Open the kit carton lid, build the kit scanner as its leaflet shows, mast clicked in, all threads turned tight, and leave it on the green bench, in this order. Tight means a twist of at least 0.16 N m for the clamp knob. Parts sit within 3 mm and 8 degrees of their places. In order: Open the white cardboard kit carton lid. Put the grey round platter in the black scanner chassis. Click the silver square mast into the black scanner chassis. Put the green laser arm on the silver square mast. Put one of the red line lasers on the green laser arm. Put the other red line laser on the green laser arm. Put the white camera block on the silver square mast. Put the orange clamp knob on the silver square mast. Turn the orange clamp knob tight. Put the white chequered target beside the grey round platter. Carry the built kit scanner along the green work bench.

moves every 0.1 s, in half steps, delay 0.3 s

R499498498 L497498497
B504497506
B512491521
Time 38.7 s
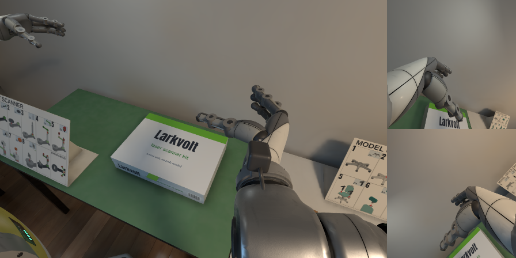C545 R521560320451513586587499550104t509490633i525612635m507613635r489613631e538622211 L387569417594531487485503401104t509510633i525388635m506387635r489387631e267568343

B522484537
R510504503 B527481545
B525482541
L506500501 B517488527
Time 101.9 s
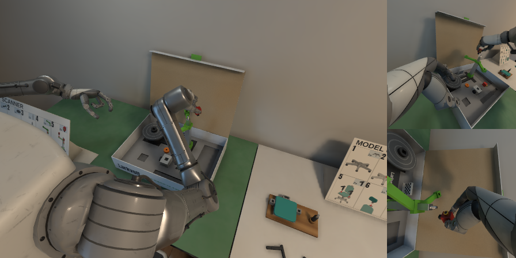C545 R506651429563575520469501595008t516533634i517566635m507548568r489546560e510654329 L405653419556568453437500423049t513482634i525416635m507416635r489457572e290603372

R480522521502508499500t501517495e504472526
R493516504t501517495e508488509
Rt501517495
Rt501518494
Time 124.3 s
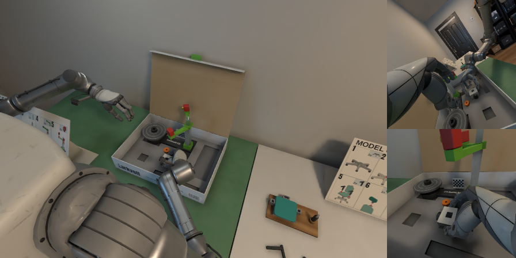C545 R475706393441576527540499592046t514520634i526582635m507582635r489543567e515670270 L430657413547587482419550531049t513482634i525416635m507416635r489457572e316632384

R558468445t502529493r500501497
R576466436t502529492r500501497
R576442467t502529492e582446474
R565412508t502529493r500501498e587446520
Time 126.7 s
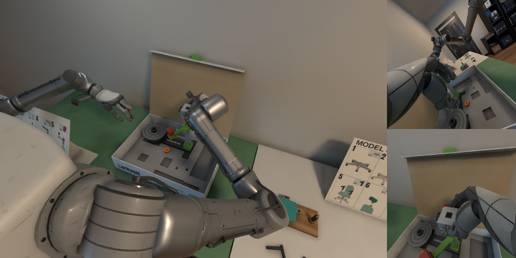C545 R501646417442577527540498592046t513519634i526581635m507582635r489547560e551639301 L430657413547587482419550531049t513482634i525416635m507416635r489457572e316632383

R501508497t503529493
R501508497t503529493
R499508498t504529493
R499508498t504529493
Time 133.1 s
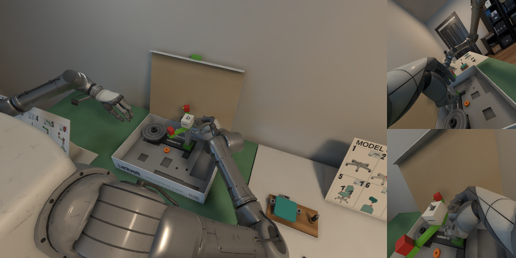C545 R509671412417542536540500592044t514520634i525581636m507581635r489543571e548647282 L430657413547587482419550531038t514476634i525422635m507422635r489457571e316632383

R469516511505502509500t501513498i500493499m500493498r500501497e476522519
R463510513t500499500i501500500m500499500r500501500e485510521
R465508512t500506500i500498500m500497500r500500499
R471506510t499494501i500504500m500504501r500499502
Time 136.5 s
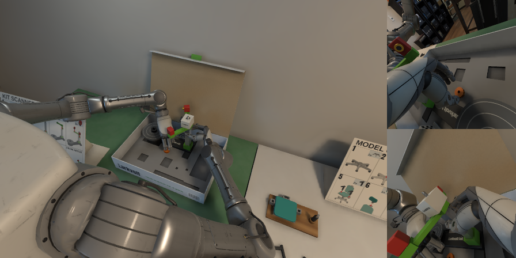C545 R500680416412524541542499591018t516534634i525568635m507568635r489547560e542652286 L471699413501600498462502593039t514477634i525422635m507421636r489456571e388633401

Rt502531487 L500522496500502500500
Rt502531487 L500532496
Rt502531487 L498532497
Rt502531487 L498528497500500500500
Rt502531487 L498524497
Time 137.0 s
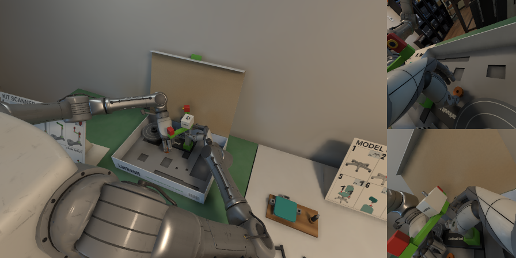C545 R500680416412524541542499591018t516534634i525568635m507568635r489547560e542652286 L472704412501600497463503593039t514477634i525422635m507421636r489456571e390634400

Rt502531487 L496516498
Rt502531487
Rt502531487 Lt501496500i500503500m500504500
Rt502531487 Lt501493500i500506500m500508500
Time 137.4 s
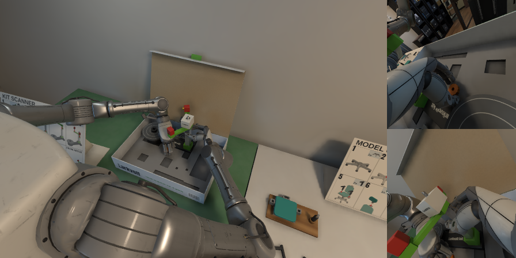C545 R500680416412524541542499591018t516534634i525568635m507568635r489547560e542652286 L472709412501600497463503593039t514477634i525422635m507421636r489456571e392636398

Rt502531487 L498502497t502489500i500509500m500510499
Rt502531487 Lt501495500i500504500m500506500
Rt502531487 Lt501494500i500504500m500501500
Rt502531487 L498504497497500499500t500495499i500501500m500502499
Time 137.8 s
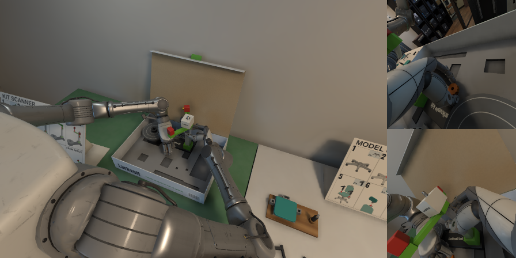C545 R500680416412524541542499591018t516534634i525568635m507568635r489547560e542652286 L472709412501600498463502593031t514475635i525428635m507428636r489456571e392636398

Rt501531487 Lt501490498i500503499m500504498r500500498
Rt501531487 Lt501485496i499505498m500507497r500500497
Rt501531487 L498496497t501484495i499506498m500507497r500500497
Rt501531487 L498480497t501484496m500508498r500500497
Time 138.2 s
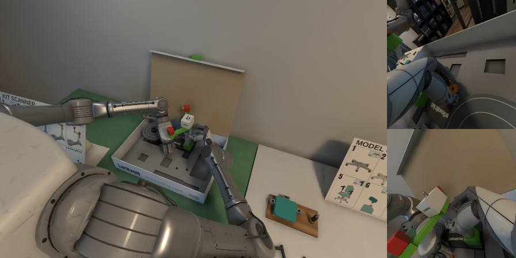C545 R500680416412524541542499591018t516534634i525568635m507568635r489547560e542652286 L472709412501600498463502593027t515473635i526430635m507429635r489456571e393636398

Rt501531487 L499458503499498498500t501486497i499506499r500500497
Rt501531487 L498440513499496498500t501486497r500500497
Rt501531487 L499424529500490500500t501486497m500509497r500500497
Rt501531487 L503408545500484500500t501486496r500499497
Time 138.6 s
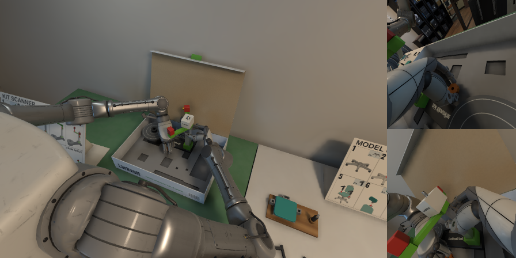C545 R500680416412524541542499591018t516534634i525568635m507568635r489547560e542652286 L472705412501600497463503593025t515471634i526430635m507429636r489456567e391635399

Rt501531487 L506398557500482500500t501486496r500499497e502444534
Rt501531487 L505394560498480501500t501486496r500499497e506438534
Rt501531487 L505392562498478501500t501486496r500499498
Rt501531487 L505394562500480500500t501486497
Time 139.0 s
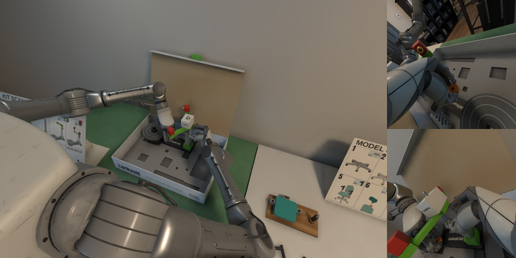C545 R500680416412524541542499591018t516534634i525568635m507568635r489547560e542652286 L473686421501600498454503589025t515471634i525430635m507429636r489456563e388626405

Rt501531487 L505394560502480499500t501486497r500498499
Rt501531487 L505394560500480500500t501486497
Rt501531487 L509406555499474498500t501486496
Rt501531487 L520424546500462500500t501486496
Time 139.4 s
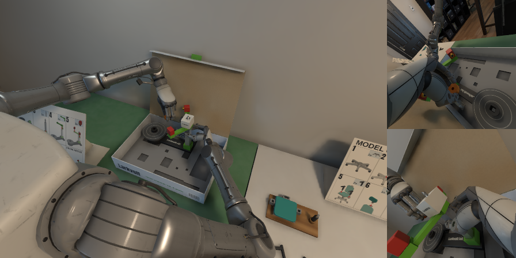C545 R500680416412524541542499591018t516534634i525568635m507568635r489547560e542652286 L474663435501600498440503580025t515471634i525431635m507430636r489454561e389614411

Rt501531487 L533448532500450500500t501486496
Rt501531487 L541476515502440499500t501486496e489500502
Rt501531487 L548496490503436501500t501486496e480518498
Rt501531487i499487495 L549502457502440499500t501486497
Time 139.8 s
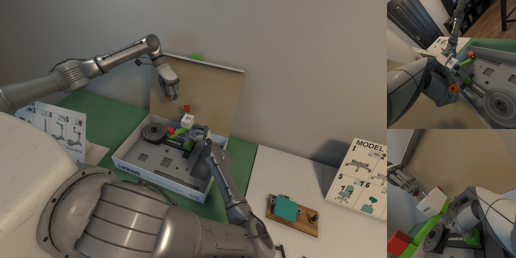C545 R500680416412524541542499591018t516534634i525568635m507568635r489547560e542652286 L479647446502600497421503561025t515471634i525431635m507430636r489453560e391605414

Rt501531487m499486494 L548502425501446497500t501486497
Rt500531487 L546500398502454496500t501486497
Rt500531487 L544500390501462497500t501486496
Rt500531487 L539500398501468497500t501486496m499508496
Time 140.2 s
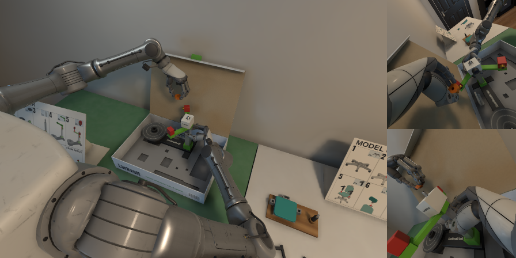C545 R500680416412524541542499591018t516534634i526568635m507568635r489547560e542652286 L490646439502600499402502520025t515471634i525431635m507430636r489453560e386610413

Rt500531487 L528506423500476500500t501486496
Rt500531487 L516514453500484500500t501486497
Rt500531487 L506514478t501486497m500508497
Rt500531487 L499508491t500486497
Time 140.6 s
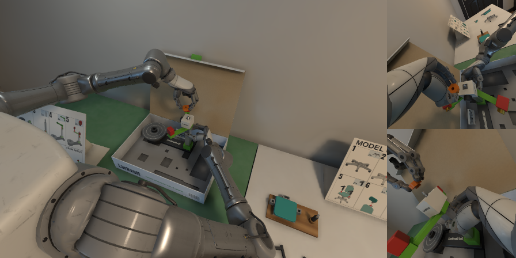C545 R500680416412524541542499591018t516534634i526568635m507568635r489547560e542652286 L499647419503600500400503495024t515471634i525431635m506430635r489453560e387618409

Rt500531487 Lt500486497
Rt500531487 Lt500486496
Rt500531487 Lt500486496
Rt500531487 L497500499497500499500t500486496
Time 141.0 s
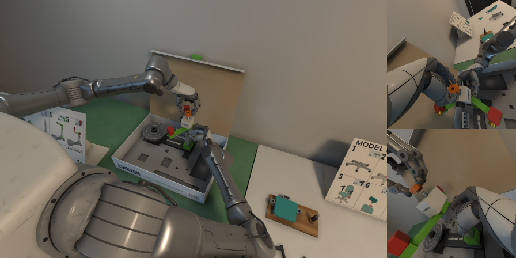C545 R500680416412524541542499591018t516534634i526568635m507568635r489547560e542652286 L500649416503600500400503492025t515471634i525431635m507430635r489453560e388621408

Rt500531487 L498500501490498499500t500486497
Rt500531487 L499502503488498500500t500486497
Rt500531487 L498506501t500486497
Rt500531487 L497508499t500486496
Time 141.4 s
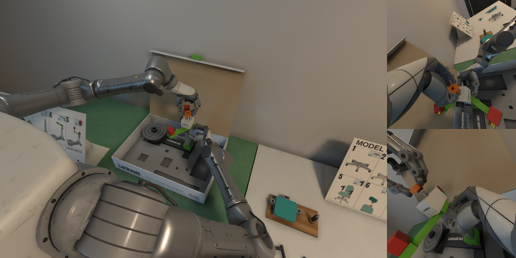C545 R500680416412524541542499591018t516534634i526568635m507568635r489547560e542652286 L500649416503600497400503492025t515471634i525431635m507430635r489453560e388621408

Rt500531487 L496508498t500486496
Rt500531487 L497508499t500486496
Rt500531487 L497508499t500486497
Rt500531487 L497506499t500486497
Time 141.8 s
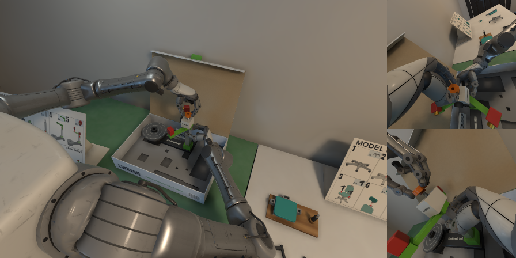C545 R500680416412524541542499591018t516534634i526568635m507568635r489547560e542652286 L500651416503600494400502491025t515471634i525431635m507430635r489453560e388622408

Rt500531487 Lt500486497
Rt500531487 Lt500486497
Rt500531487 Lt500486497
Rt500531487 Lt500486497
Rt500531487 L496500498503506501500t500484496i499507498m500509497
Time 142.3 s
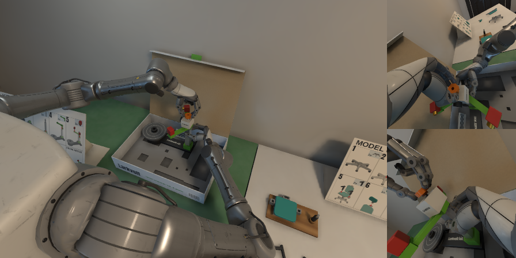C545 R500680416412524541542499591018t516534634i526568635m507568635r489547560e542652286 L500652416503600494400503491025t515471634i525431635m507430635r489453560e388622407

Rt500531487 L498500497509520504500t500483496
Rt500531487 L496502498512540504500t500483496
Rt500531487 L493502497507560503500t500483496
Rt500531487 L495502499501578502500t500483496
Rt500531487 L496502500500590500500t500484496i499508498
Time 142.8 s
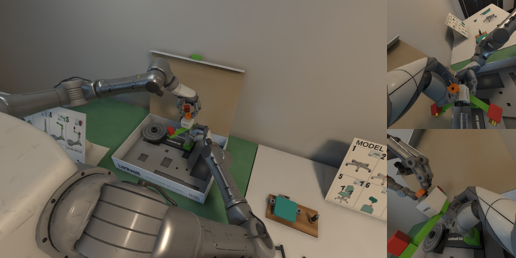C545 R500680416412524541542499591018t516534634i526568635m507568635r489547560e542652286 L500653416501600500400501507024t515471634i525431635m507430635r489453560e389619409

Rt500531487 L496500500500596500500t500484496
Rt501531487 L496500500498598501500t500484496
Rt501531487 L497500499498594501500t500484496
Rt501531487 L496500498500588500500t500484496
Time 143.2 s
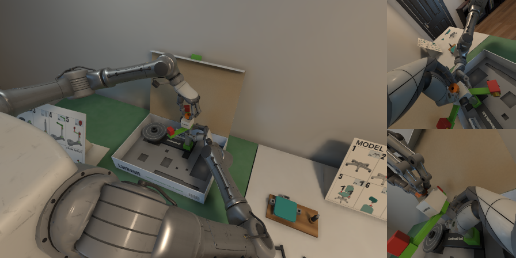C545 R500680416412524541542499591018t516534634i526568635m507568635r489547560e542652286 L500653416500600501424500565024t515470634i526431635m507429635r489453560e399609410

Rt501531487 L495500496501572502500t500492498i499504499m500505498
Rt501531487 L495500496499552503500t500499500i500499500m500500501
Rt501531487 L495500496499530503500t500501500m500499500
Rt501531487 L495500496501512502500i500499500m500499500
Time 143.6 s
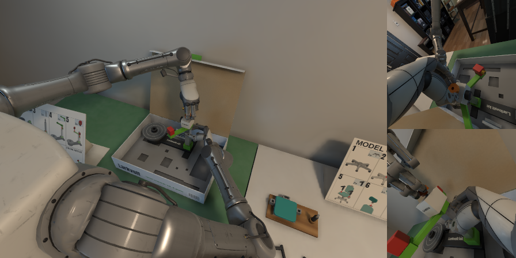C545 R500680416412524541542499591018t516534634i526568635m507568635r489547560e542652286 L500653416501600500477500597024t515471634i526431635m507430635r489453560e419600404

Rt501531487 Li500499500m500499500
Rt501531487 Lt500500499i500498500m500498500
Rt501531487 Lt499504500i500495500m500494500
Rt501531487 Lt499507499i500492500m500492499r500502505
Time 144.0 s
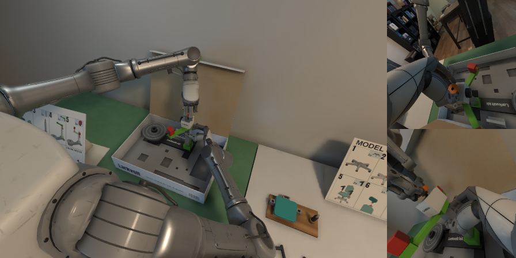C545 R500680416412524541542499591018t516534634i526568635m507568635r489547560e542652286 L500653416500600499491501600028t515473635i526429635m507428635r489453560e425597401

Rt501531487 Lt499506500m500494500
Rt501531487 Lt500502500r500501506
Rt501531487 Lr500501506
Rt501531487 L495498496r500501505
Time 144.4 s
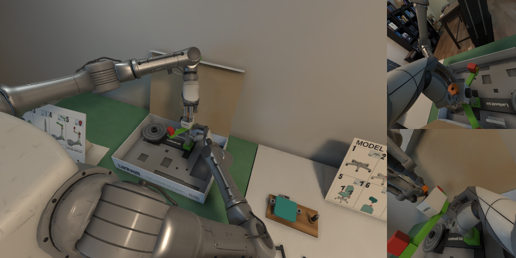C545 R500680416412524541542499591018t516534634i526568635m507568635r489547560e542652286 L500653416500600500491500600041t514479634i526422635m507421635r489455564e425597400

Rt501531487 Lt500499500r500501504
Rt501531487
Rt501531487
Rt501531487 Le508484498
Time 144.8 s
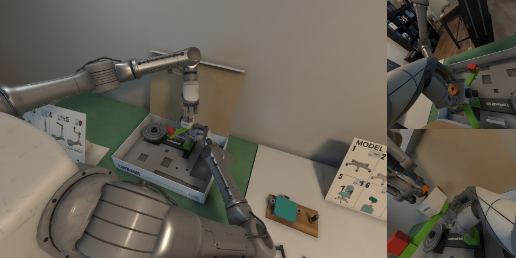C545 R500680416412524541542499591018t516534634i526568635m507568635r489547560e542652286 L500653416500600500491500600042t514478634i526421635m507420635r489456571e425597401

Rt501531487 Le507472500
Rt501531487 Le510466501
Rt501531487
Rt501531487
Rt501531487
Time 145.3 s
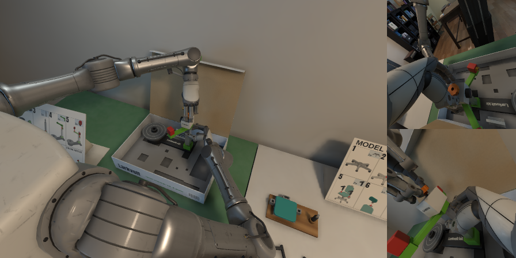C545 R500680416412524541542499591018t516534634i526568635m507568635r489547560e542652286 L500653416500600500491500600041t514478634i526421635m507420635r489456571e425593402

Rt501531487
Rt501531487
Rt501531487
Rt501531487 L495498499502496499500
Rt501531487 L493498500502482499500
Rt501531487 L494498501500462500500e453504526
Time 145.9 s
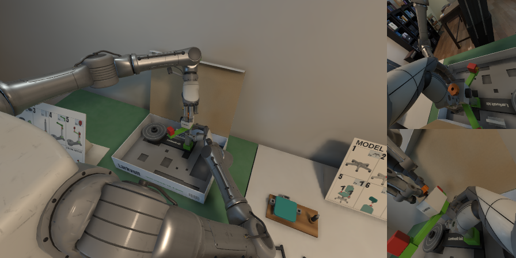C545 R500680416412524541542499591018t516534634i526568635m507568635r489547560e542652286 L500653416500600500491500600041t514478634i526421635m507420635r489456571e425592402

Rt501531487 L494498501500438500500
Rt501531487 L493498500499418498500
Rt501531487 L495498499499404498500
Rt501531487 L495498499501398497500
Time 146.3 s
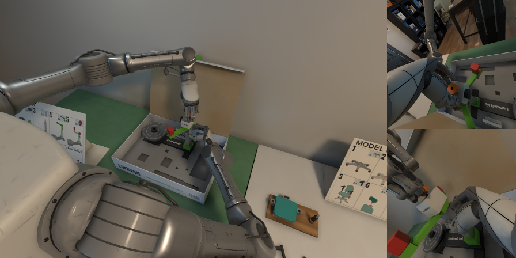C545 R500680416412524541542499591018t516534634i526568635m507568635r489547560e542652286 L499653417499600501464499593041t514478634i526421635m507420635r489456571e414593408

Rt501531487 L495498496500400496500e411490527
Rt501531487 L496498493500404496500e429494517
Rt501531487 L498498489500406496500e452554498
Rt501531487 L501498490500404496500e474596483
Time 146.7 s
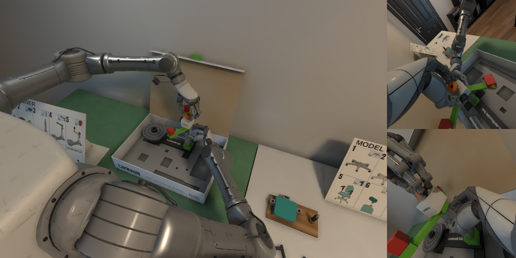C545 R500680416412524541542499591018t516534634i526568635m507568635r489547560e543652286 L499653417498600501411498545041t514478634i526421635m507420635r489456571e392594416

Rt501531487 L501500495500398496500e500588477
Rt501531487 L501500497501394497500t500499500i500501500m500501500
Rt501531487 L502498496502392499500t501495500i500504500m500505500
Rt501531487 L502498496503394501500i500505500m500505500
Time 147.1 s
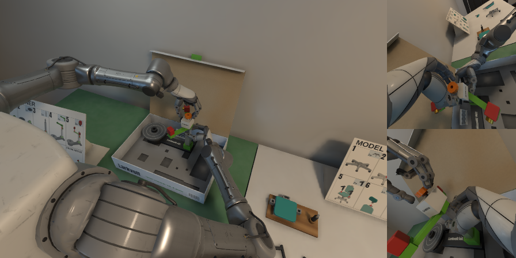C545 R500680416412524541542499591018t516534634i526568635m507568635r489547560e543652286 L499653416499600499403499475041t514478634i526421635m507420635r489456571e386607414

Rt501531487 L502498499503400501500t501495500i500505500m500505500
Rt501531487 L502500499503410501500t501496500i500505500m500506500
Rt501531487 L500498500503430501500t501496500i500505500
Rt501531487 L497498499504452502500t500501500i499501500m500501500e548494483
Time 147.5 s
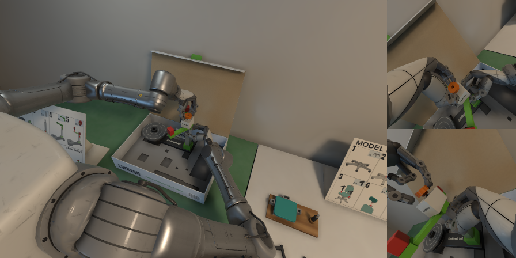C545 R500680416412524541542499591018t516534634i526568635m507568635r489547560e542652286 L500653416501600499449499414032t515473634i526425635m507425636r489456571e398617407

Rt501531487 L496498498504484502500t500496499i499502499m500503498r500500499
Rt501531487 L496498498501516502500t501489497i499505498m499506497r500500497
Rt501531487 L496498498500548500500t501484496i499508498m499508497e459482525
Rt501531487 L493498497500572500500t501485496r500500497
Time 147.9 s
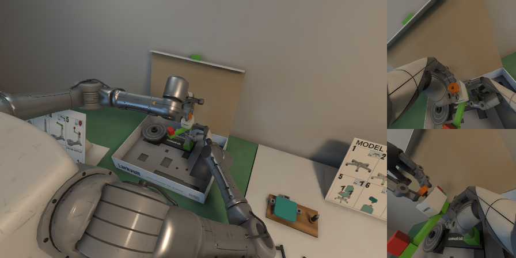C545 R500680416412524541542499591018t516534634i526568635m507568635r489547560e542652286 L500653416501600500482500402028t515472634i526428635m507427636r489456571e407618403

Rt501531487 L493496497500590500500t501485496i499509498m500509497r500500497
Rt501531487 L493498497500604500500t501486496r500500497
Rt501531487i498487496 L493498497500608500500t500486496r500500497e433456533
Rt501531487 L493498497499608498500t500487497r500499497
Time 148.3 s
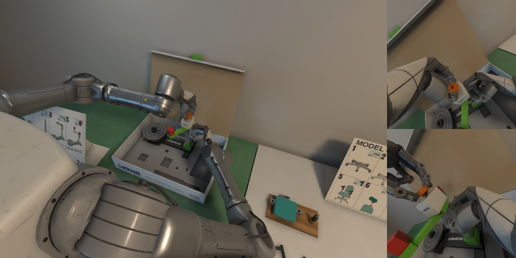C545 R500680416412524541542499591018t516534634i526568635m507568635r489547560e542652286 L500653416500600500438500422025t515469633i526428635m506428635r489456567e396614409

Rt501531487 L495498499497604499500t500487497r500499497
Rt501531487 L494498501497600499500t500487497r500499497
Rt501531487 L494498501497598499500t500486496
Rt501531487 L494498501497596499500t500487496r500499498
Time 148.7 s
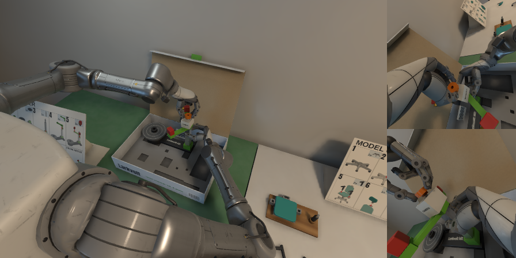C545 R500680416412524541542499591018t516534634i526568635m508568635r489547560e543652286 L499653416499600501401499490024t515469634i526428635m506428635r489455563e386602415

Rt501531487 L496498500498598501500t500487496
Rt501531487 L496496498498604501500t500487496r500499499
Rt501531487 L496496498498604501500t500487497
Rt501531487 L495498496498596501500t500487496
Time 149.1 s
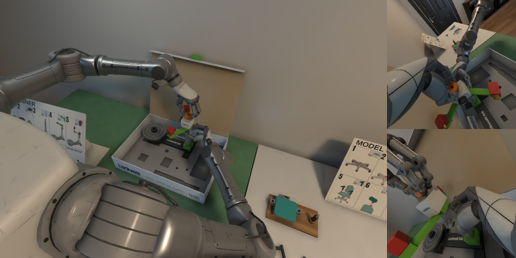C545 R500680416412524541542499591018t516534634i526568635m508568635r489547560e543652286 L499653417500600502419499558024t516468634i526428635m506427635r489454561e395596415

Rt501531487 L497496495499580503500t500493498i499505499m500505498
Rt501531487 L496496493501556502500t500499500i500499500m500501500
Rt501531487 L494498494501528502500t500499500m500499500
Rt501531487 L493496497501494502500t500499499i500498500m500498500
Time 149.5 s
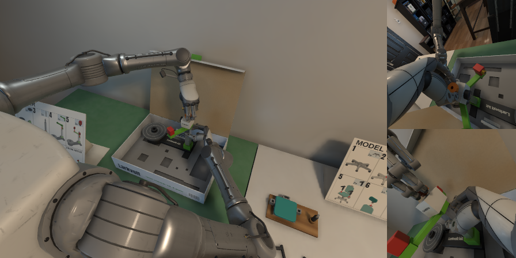C545 R500680416412524541542499591018t516534634i526568635m508568635r489547560e543652286 L500653417501600500476500597025t515470634i526429635m506428635r489454560e418594406

Rt501531487 L495498499501462502500t500499499i500498500m500498500e462504523
Rt501531487 L496498500501436502500i500498500m500498500
Rt501531487 L496498500502416499500t500503500i500495500m500495500
Rt501531487 L495498499501400497500t499506500i500494500m500493500r500502505
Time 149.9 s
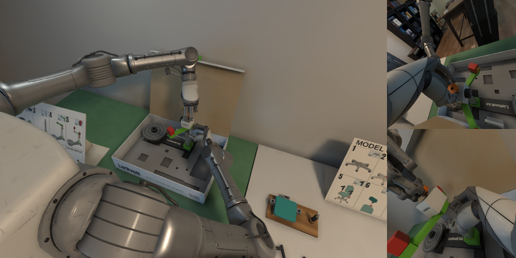C545 R500680416412524541542499591018t516534634i526568635m508568635r489547560e543652286 L499653416500600500476500597029t515472634i526427635m506426635r489454560e418593406

Rt501531487 L495498496501396497500m500495500e395504535
Rt501531487 L497498495500400496500m500499500r500501506
Rt501531487 L498498492500404496500r500501506e434508514
Rt501531487 L498498489499402494500t500501501r500501505e451562496
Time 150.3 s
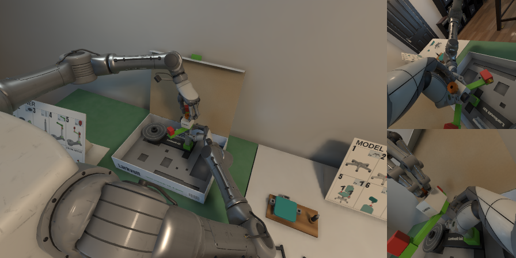C545 R500680416412524541542499591018t516534634i526568635m508568635r489547560e543652286 L499653417498600502415497552040t514477633i526421635m506419635r489456565e396595415

Rt501531487 L499496491499400494500r500501504e473594481
Rt501531487 L500498493500396496500e505588474
Rt501531487 L501496495502392496500t500498500i500501500m500502500
Rt501531487 L504498495502392496500t501495500i500505500m500505500
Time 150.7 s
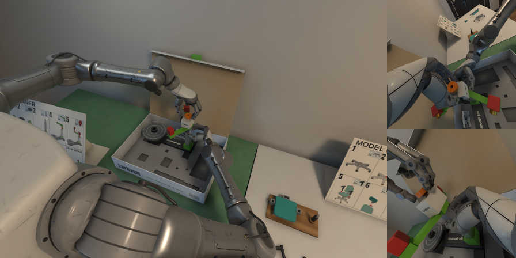C545 R500680416412524541542499591018t516534634i526568635m508568635r489547560e543652286 L499653416499600500400499491041t514478634i526421635m506420635r489457570e386605415

Rt501531487 L504496495503394498500t501494500i500508500
Rt501531487 L504496495502402499500t501495500i500504500m500505500e581526463
Rt501531487 L502496496502412499500t501495500i500499500m500505500
Rt501531487 L500496500503432501500t500500499i500501500m501500500
